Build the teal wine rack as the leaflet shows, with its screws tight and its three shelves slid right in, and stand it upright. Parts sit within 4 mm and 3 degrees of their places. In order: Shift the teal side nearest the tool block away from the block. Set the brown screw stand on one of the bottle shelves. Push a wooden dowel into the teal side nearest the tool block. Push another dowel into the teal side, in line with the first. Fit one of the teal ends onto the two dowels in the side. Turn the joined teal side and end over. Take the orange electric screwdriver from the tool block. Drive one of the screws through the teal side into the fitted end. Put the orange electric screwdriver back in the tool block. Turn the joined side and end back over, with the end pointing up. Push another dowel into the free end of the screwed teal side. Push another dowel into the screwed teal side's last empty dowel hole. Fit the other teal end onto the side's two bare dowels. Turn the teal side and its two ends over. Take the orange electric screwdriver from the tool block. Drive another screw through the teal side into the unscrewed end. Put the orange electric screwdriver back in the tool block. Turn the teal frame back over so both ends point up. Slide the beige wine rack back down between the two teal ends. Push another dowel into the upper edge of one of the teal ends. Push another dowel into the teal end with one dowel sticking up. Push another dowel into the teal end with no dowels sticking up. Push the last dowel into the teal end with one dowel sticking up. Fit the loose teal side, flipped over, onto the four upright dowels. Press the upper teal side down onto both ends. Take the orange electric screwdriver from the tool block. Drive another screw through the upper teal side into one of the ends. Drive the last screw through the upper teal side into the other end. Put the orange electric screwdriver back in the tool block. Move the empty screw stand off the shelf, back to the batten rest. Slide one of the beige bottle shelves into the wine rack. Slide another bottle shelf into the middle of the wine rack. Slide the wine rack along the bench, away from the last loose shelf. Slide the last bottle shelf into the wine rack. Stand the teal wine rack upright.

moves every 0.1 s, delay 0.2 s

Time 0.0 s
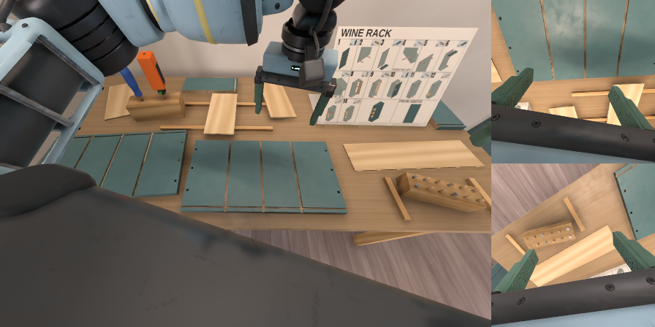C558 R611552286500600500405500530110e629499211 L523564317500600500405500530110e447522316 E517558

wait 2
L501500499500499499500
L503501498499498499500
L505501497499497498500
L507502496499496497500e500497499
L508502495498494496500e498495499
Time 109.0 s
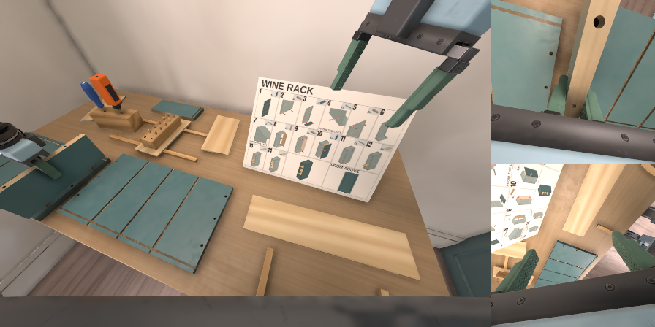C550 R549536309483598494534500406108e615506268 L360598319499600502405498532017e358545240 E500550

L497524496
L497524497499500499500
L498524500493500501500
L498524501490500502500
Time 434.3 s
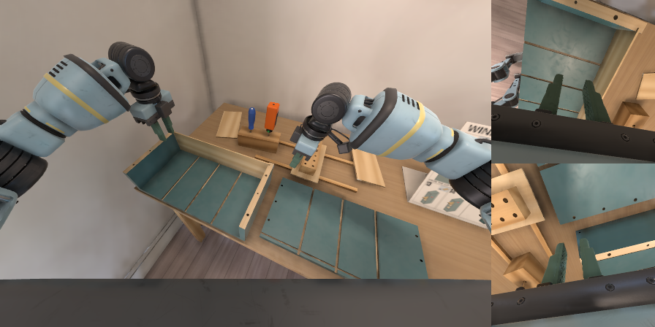C550 R543602336488599506444498417021e609557285 L437590352500600500536500593030e397553288 E500550

R518507525500527498500
R518508525500527498500e494499504
R519508525500527499500e494498504
R519508525501527499500
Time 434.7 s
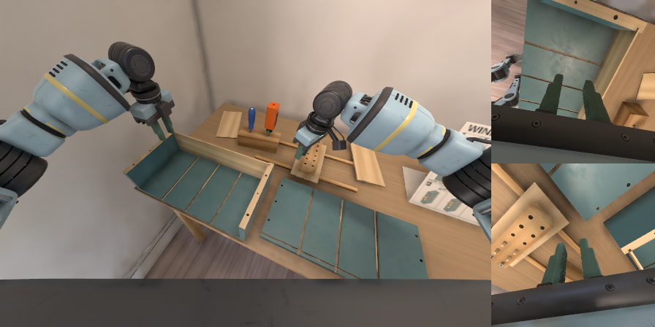C550 R550605346493599509419499442021e608558286 L437590352500600501536500593030e397553288 E500550

R518508525501527499500
R518508525501527499500
R518507525502527499500
R519508525503527500500
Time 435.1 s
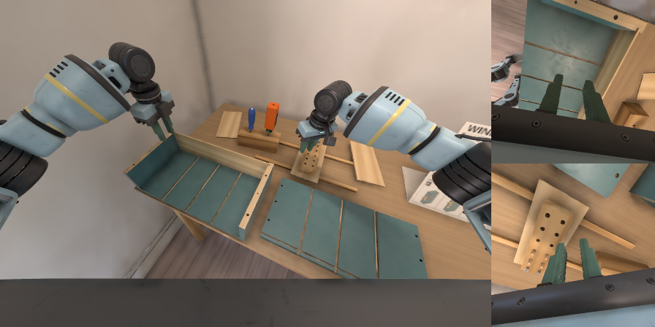C550 R559609358499599512401501484021e603558288 L437590352500600500536500593030e397553288 E500550

R519508525503526500500
R518509524503526500500
R516510522503523500500
R513512517502519500500
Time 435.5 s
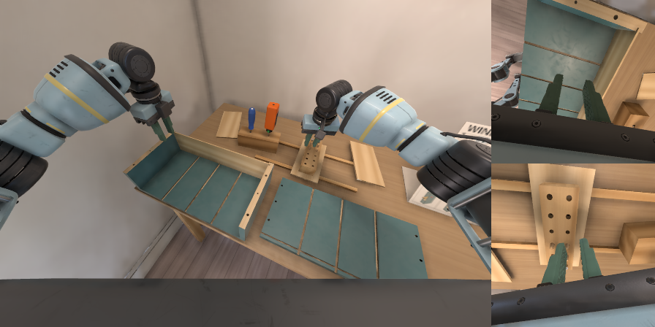C550 R567613369504599514403501523021e598559291 L437590352500600501536500593030e397553288 E500550

R508512510502512500500
R504510505501505499500
hold
hold
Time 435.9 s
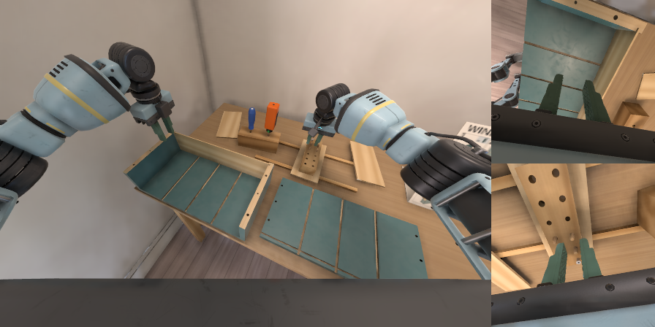C550 R571618374507599515409500542021e593561292 L437590352500600500536500593030e397553288 E500550

hold
R501504500
R502508501
R502513501e498502500
R501516501
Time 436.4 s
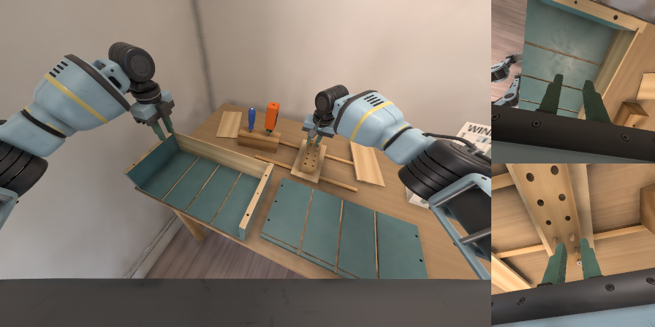C550 R572619374507599516409500542021e592562292 L437590352500600501536500593030e397553288 E500550

R501514501
R501509500
R500504500
hold
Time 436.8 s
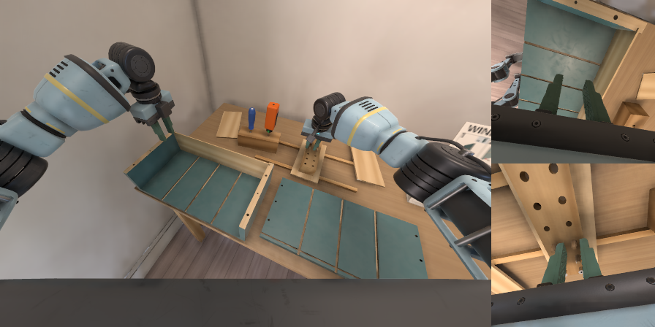C550 R572625374507599516409500541021e591563292 L437590352500600500536500593030e397553288 E500550

hold
R500501500500500500479
hold
hold
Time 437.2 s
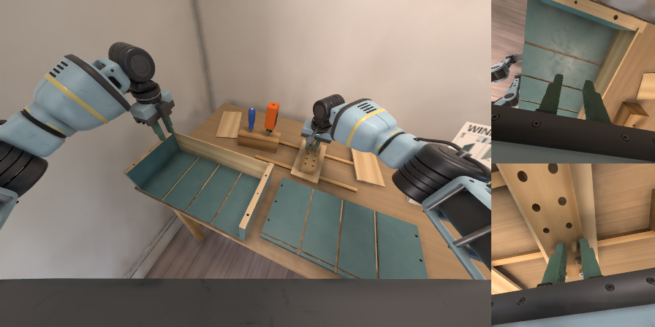C550 R572625374507598516409500541018e591563292 L437590352500600500536500593030e397553288 E500550

hold
hold
hold
hold
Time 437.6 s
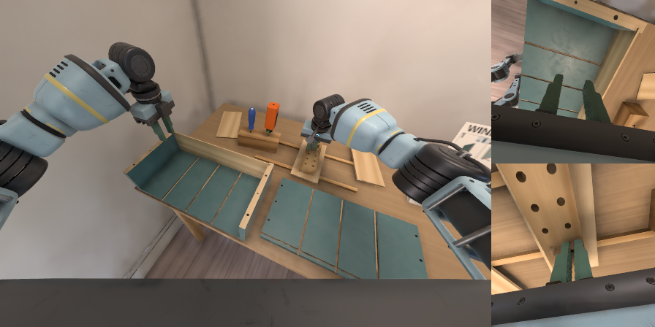C550 R572625374507598516409500541006e591563293 L437590352500600500536500593030e397553288 E500550

hold
hold
hold
hold
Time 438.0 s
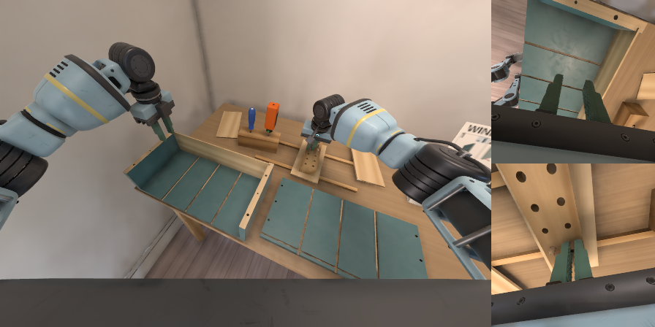C550 R572625374507598516409500541006e591563293 L437590352500600500536500593030e397553288 E500550

R501496500
R501490500
R500479501
R500469500
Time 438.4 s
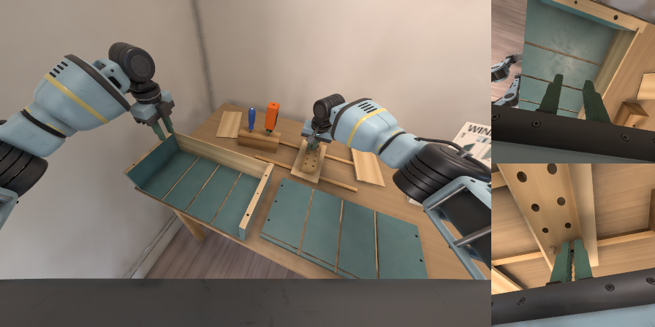C550 R572623374507598516409500541006e592562292 L437590352500600500536500593030e397553288 E500550

R500459500
R499454499
R493458494e507480501
R485468487e509485499
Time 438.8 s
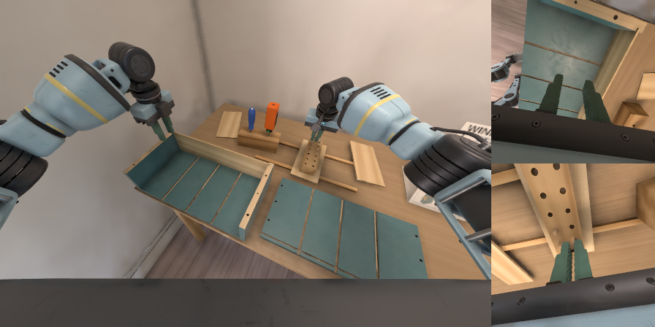C550 R572607374507598516409500541006e594556293 L437590352500600500536500593030e397553288 E500550

R474482478e510495496
R466492470e509502496
R462498466e506505497
R460500465e501505499
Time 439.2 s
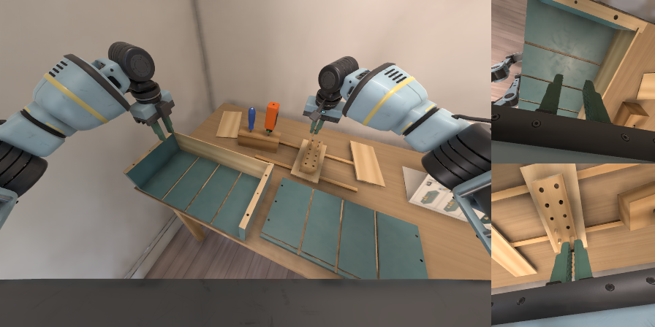C550 R562597365508598516409500541006e599552292 L437590352500600500536500593030e397553288 E500550

R459501465499501501500
R459501465
R460501465
R460500465
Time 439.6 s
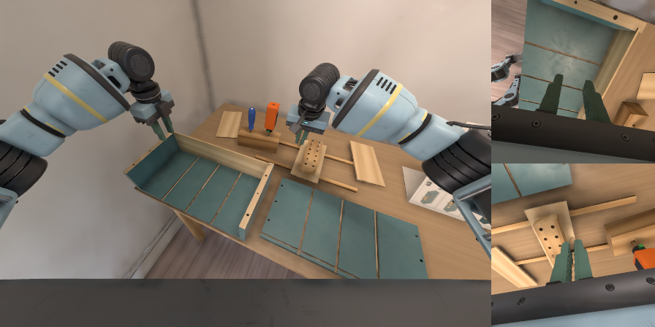C550 R545598350507598516409500542006e598555291 L437590352500600500536500593030e397553288 E500550

R459500465
R460501466e482502506
R464504469
R470506473
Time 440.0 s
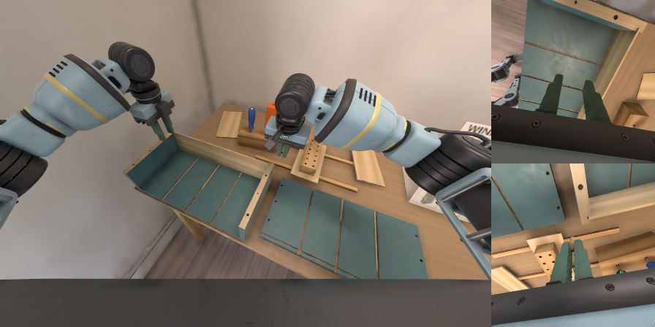C550 R528598336507598516409500542006e592557294 L437590352500600500536500593030e397553288 E500550

R480510482
R490509491
R496506497
hold
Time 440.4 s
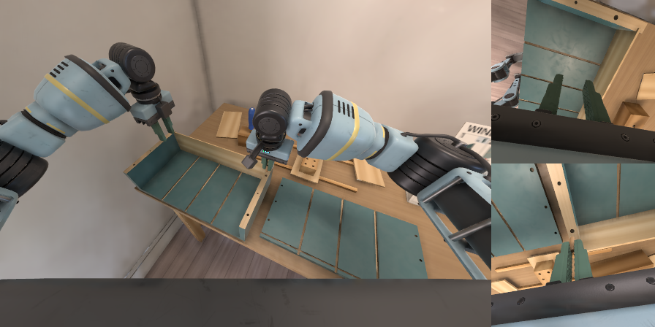C550 R518601328507598516409500542006e586560295 L437590352500600500536500593030e397553288 E500550

hold
hold
R502505501
R503510503
R503512503
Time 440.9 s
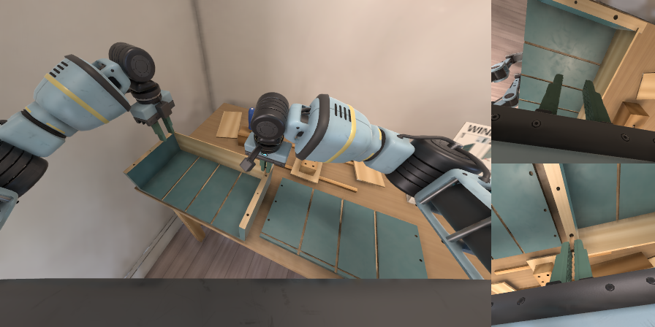C550 R518603328507598516409500542006e586561295 L437590352500600501536500593030e397553288 E500550

R503510503
R503508503
R502507503
R501509502
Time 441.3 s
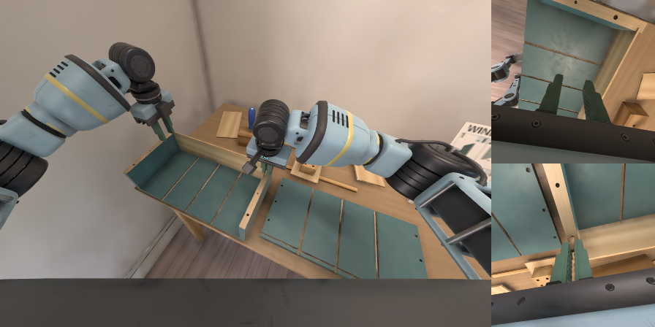C550 R520607329507599516409500542006e587563294 L437590352500600500536500593030e397553288 E500550

R501511501
R501513501
R501514500
R501513500
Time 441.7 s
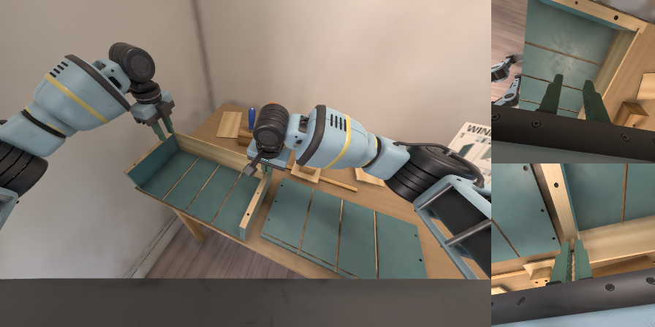C550 R519609330507598516409500542006e587564294 L437590352500600501536499593030e397553289 E500550

hold
hold
hold
R501503500
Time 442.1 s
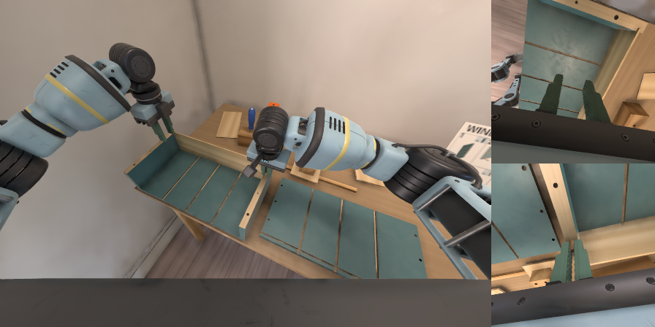C550 R519610330507598516409499542006e587565294 L437590352500600501536500593030e397553289 E500550

R500498500
R500497500
hold
hold
hold
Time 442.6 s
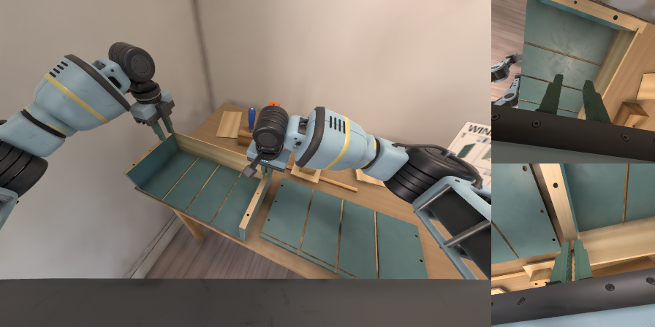C550 R519610329507598516409500542006e587564293 L437590352500600500536500593030e397553288 E500550

R500500500
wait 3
R500500500500500500510
R500498500
R500497499
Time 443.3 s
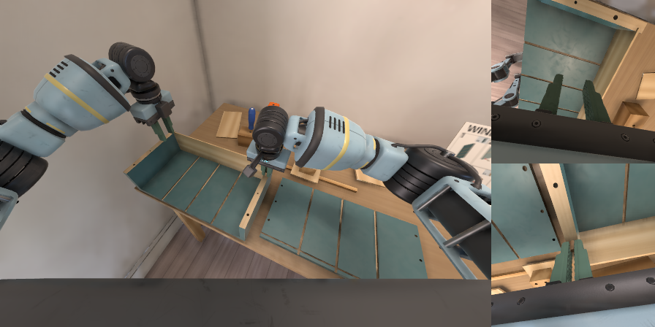C550 R519610329507598516409500542007e587565293 L437590352500600500536500593030e397553288 E500550

R500498499
hold
hold
R500499500500500500496
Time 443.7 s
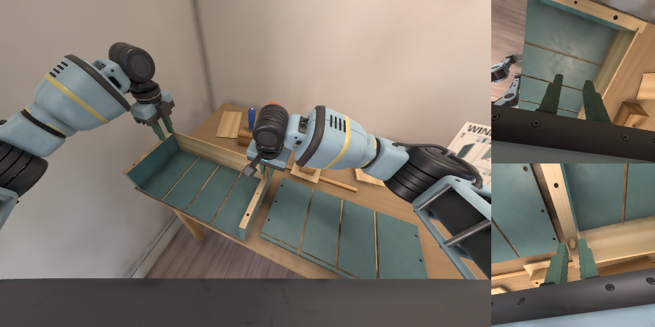C550 R519609329507598516409500542016e587564294 L437590352500600500536500593030e397553288 E500550

R500494500
R500488500
R500490500
R500496500
hold
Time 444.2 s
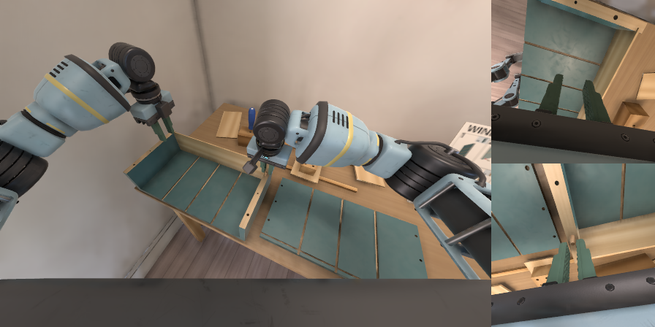C550 R519605329507598516409500542012e587563294 L437590352500600500536500593030e397553288 E500550

R500500500500500500496
hold
R500499500500500500494
hold
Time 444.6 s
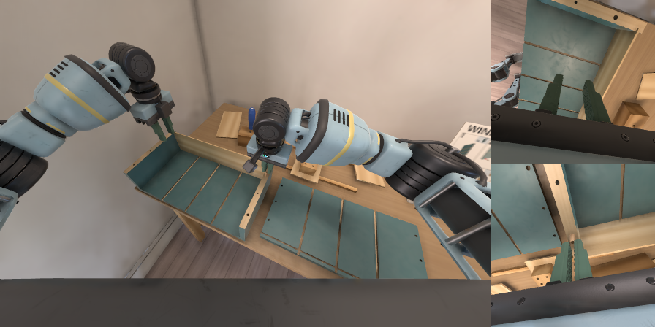C550 R519605329507598516409500542006e587563294 L437590352500600500536500593030e397553288 E500550

R500501500
R500506500
R500512500
R500516500
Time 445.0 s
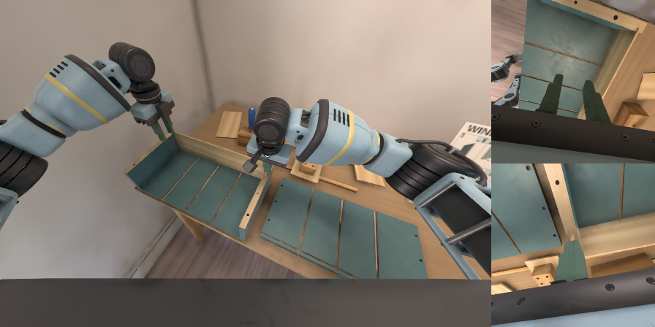C550 R519606329507598516409500542000e587563294 L437590352500600500536500593030e397553288 E500550

R501521499
R501527499
R501528499
R501526499
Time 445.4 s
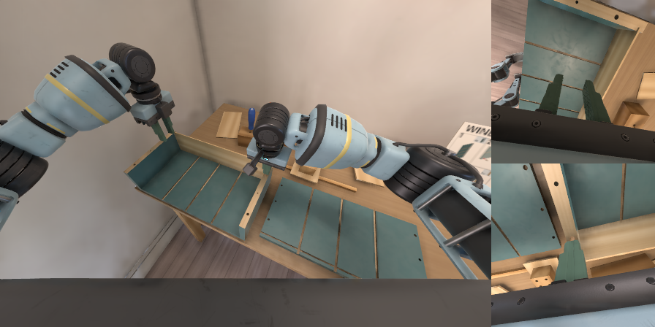C550 R519609330507598517409499542000e587565294 L437590352500600501536499593030e397553289 E500550

hold
hold
R501513499
R501500499
R500488499e500491503
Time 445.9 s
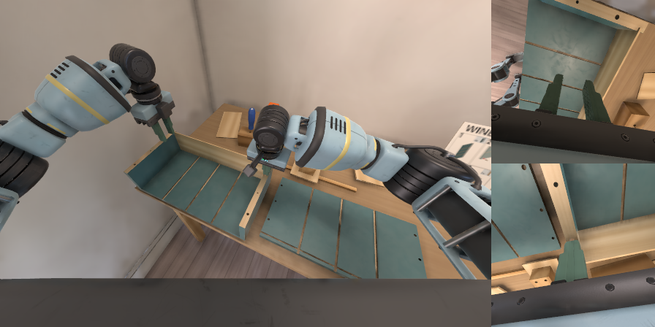C550 R519609330507598518409499542000e587565294 L437590352500600501536500593030e397553289 E500550

R500478500e500485504
R500481500
R500493500
hold
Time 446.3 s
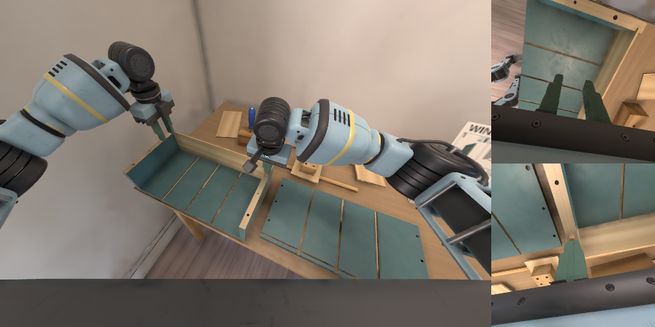C550 R520603329507598516409500542000e587560294 L437590352500600501536500593030e397553288 E500550

hold
R500500500500500500519
hold
hold
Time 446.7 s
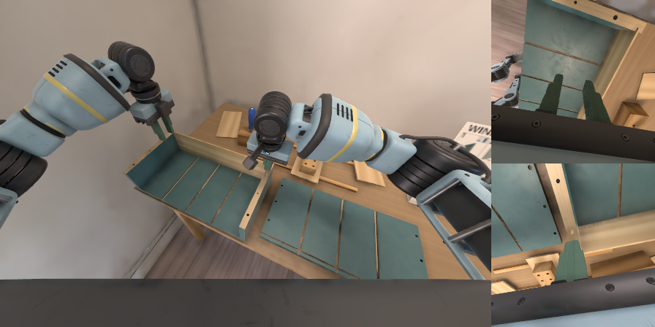C550 R519602329507598516409500542000e587561294 L437590352500600501536500593030e397553288 E500550

hold
R501501500
R507502505
R516503511
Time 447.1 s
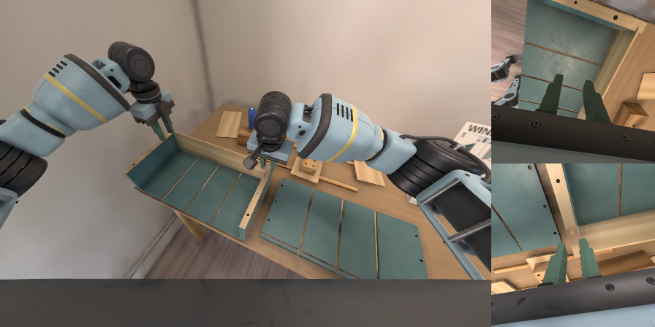C550 R520602329507598516409500542019e587561294 L437590352500600501536500593030e397553288 E500550

R528505520
R537507526
R542508530
R544508531
